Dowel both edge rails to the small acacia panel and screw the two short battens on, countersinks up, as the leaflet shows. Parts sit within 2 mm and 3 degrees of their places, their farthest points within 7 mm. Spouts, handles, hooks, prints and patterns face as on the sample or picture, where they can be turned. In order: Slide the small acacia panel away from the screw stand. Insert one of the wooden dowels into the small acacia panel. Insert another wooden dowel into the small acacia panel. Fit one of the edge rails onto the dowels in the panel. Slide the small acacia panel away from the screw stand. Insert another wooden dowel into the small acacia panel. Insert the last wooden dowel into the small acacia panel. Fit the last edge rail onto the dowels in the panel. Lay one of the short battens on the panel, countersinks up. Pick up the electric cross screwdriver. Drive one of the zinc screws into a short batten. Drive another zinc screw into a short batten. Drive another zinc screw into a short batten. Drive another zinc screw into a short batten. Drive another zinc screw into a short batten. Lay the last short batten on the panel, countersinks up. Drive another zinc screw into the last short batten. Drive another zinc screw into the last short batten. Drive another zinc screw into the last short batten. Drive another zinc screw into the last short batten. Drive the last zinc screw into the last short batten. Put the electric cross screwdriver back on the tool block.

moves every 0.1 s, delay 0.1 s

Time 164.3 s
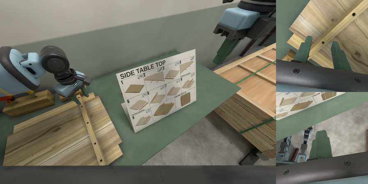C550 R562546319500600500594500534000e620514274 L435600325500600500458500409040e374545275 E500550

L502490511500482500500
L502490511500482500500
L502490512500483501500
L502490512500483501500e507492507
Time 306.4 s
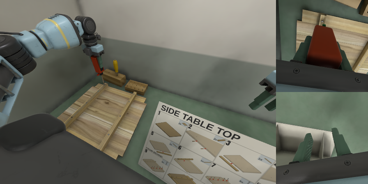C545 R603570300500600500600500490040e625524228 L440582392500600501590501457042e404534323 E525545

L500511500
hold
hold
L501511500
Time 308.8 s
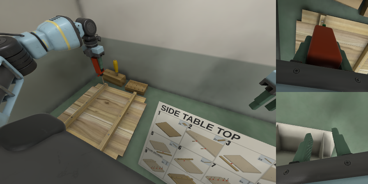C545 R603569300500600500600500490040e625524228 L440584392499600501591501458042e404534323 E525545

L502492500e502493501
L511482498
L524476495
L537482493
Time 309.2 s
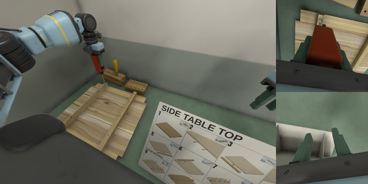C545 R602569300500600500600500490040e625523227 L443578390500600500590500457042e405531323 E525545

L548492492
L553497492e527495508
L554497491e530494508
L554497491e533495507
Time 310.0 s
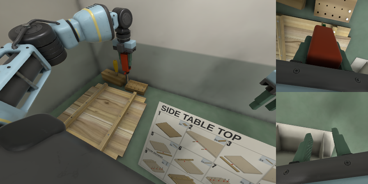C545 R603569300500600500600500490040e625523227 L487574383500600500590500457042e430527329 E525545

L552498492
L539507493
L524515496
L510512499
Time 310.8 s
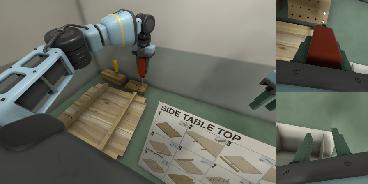C545 R603569300500600500600500490040e625523227 L509579379500600500590500457042e450530329 E525545

L501505498
L502510496
L502510497
L501507499
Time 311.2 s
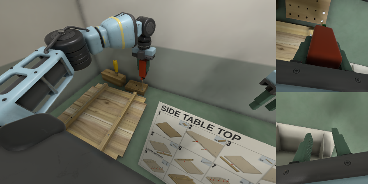C545 R603569300500600500600500490040e625523227 L509582378500600500590500457042e450531329 E525545

L500506500
L499506500
L500506500500500500500
hold
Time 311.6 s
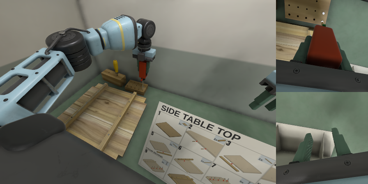C545 R603569300500600500600500490040e625524227 L510583378500600500590500457042e450532329 E525545

hold
hold
hold
hold
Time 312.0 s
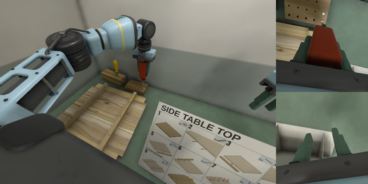C545 R603570300500600500600500490040e625524227 L510583378500600501590500457042e449532329 E525545

L499491500e501493499
L500477500e503486497
L500467500e505484497
L500469498e505486497
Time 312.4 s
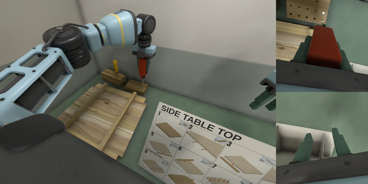C545 R603569300500600500600500490040e625523227 L509577378500600500590500457042e450529328 E525545

L500480499e502489497
L500494500
hold
hold
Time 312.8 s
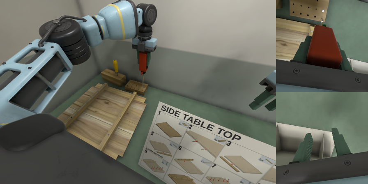C545 R603569300500600500600500490040e625523227 L509571378500600500590500457042e451525328 E525545

L482497491
L463496482
L451495478500500500500
L449495476
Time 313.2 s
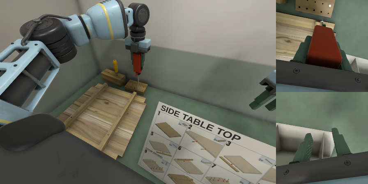C545 R603569300500600500600500490040e625523227 L499570373500600501590500457042e439525328 E525545

L450495475e441499490
L451495474e444499486
L450494473e447501483
L450493473e450502480
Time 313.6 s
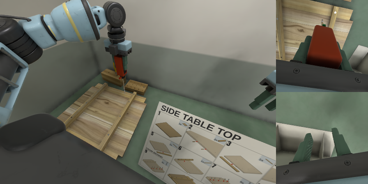C545 R603569300500600500600500490040e625524227 L477568363500600501590500457042e414525325 E525545

L451493473
L451492472
L452493471
L452494471
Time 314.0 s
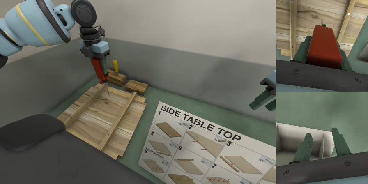C545 R603569300500600500600500490040e625523227 L456566351500600501590500457042e392527315 E525545

L451496471
L451497471
L451498471
L451500471
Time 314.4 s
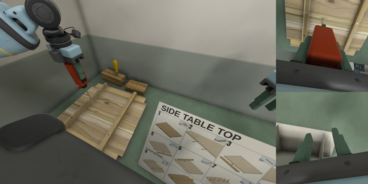C545 R603569300500600500600500490040e625523227 L435564339500600501590500457042e375534301 E525545

L451501472
L454503473
L464510479
L477517486
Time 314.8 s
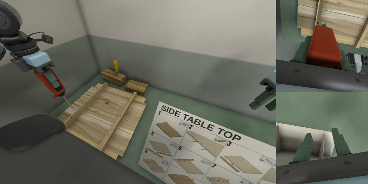C545 R603569300500600500600500490040e625523227 L414566328500600501590500457042e363543283 E525545

L489513493
hold
L500499500
hold
L500500500
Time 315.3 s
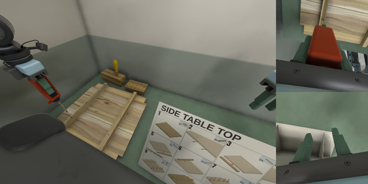C545 R603569300500600500600500490040e625523227 L410570325500600500590500457042e359547276 E525545

L500503499
L500507498e500505497
L500511498
L500513499
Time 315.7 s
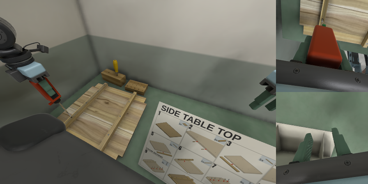C545 R603569300500600500600500490040e625523227 L410573325500600500590500457042e359548275 E525545

L500515500
L500515500
L500513500
L500510499
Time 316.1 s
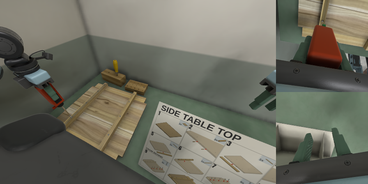C545 R603569300500600500600500490040e625523227 L410580325500600500590500457042e358549272 E525545

L500508500
L500507500
L500508500
L500509500
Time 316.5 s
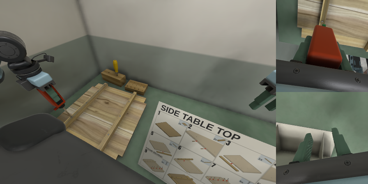C545 R602569300500600500600500490040e625524228 L410581325500600501590501457042e358549272 E525545

L499509500
L499509500
hold
L499510501
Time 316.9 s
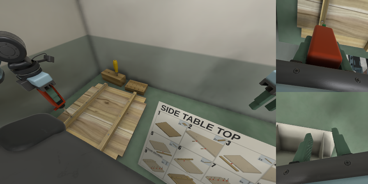C545 R602569300500600500600500490040e625524228 L410581325500600501590500457042e358549272 E525545

hold
hold
L499510500
hold
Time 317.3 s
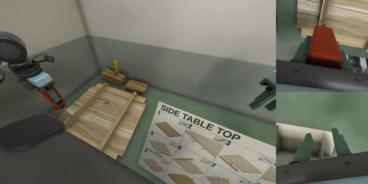C545 R602569300500600500600500490040e625524228 L410582325500600500590500457042e358549272 E525545

L500510501
L500510501
L499510501
hold
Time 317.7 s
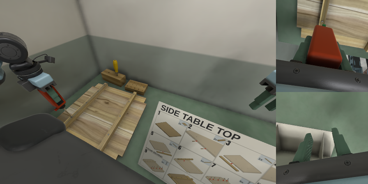C545 R602569300500600500600500490040e625524228 L410582325500600500590501457042e358549272 E525545

L499510500
hold
L499510501
L499510501
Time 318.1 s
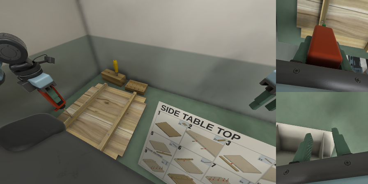C545 R602569300500600500600500490040e625524228 L410583325500600501591500457042e358549272 E525545

L500510501
L500510500
L499510500
L499511501
